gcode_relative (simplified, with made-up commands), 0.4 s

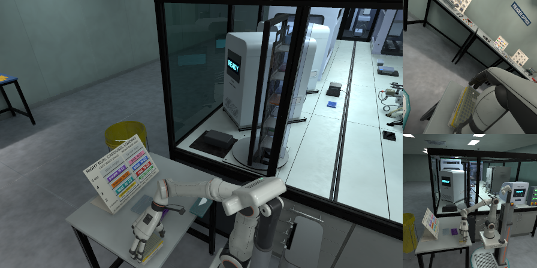R 433 132 60, 6 1 -100, 14 99 2, 127, tips 21 -7 177, 34 142 178, 9 141 178, -14 60 83, -31 57 76. Base. Camera -116 588 1094, 43 -73 -53, -87 -50 -1

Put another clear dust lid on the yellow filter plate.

G91 G1 X-43.6 Y-4.0 Z0.6 A0.0 B0.1 C5.9 S112.5
